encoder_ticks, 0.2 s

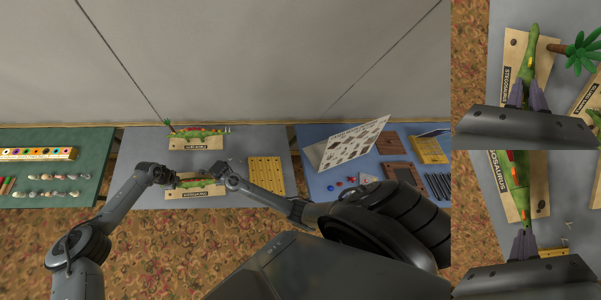R joints -7 4 -30 99 16 -91 135, 347 -95 157, -1 -1 -100, 87 -50 0, 3. L joints 60 18 -100 63 -59 -17 13, 479 129 126, 1 0 -100, 87 -49 0, 18. Torso joints 708. Base. Camera 207 -31 996, 30 -20 -93, -56 -83 0
1972,2098,1706,3171,2226,1009,3579,3,2725,2249,905,2761,1380,1854,2200,18,708,0,0,2048

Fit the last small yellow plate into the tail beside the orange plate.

1969,2096,1708,3161,2227,1023,3577,0,2721,2244,901,2754,1383,1852,2199,17,708,0,0,2048
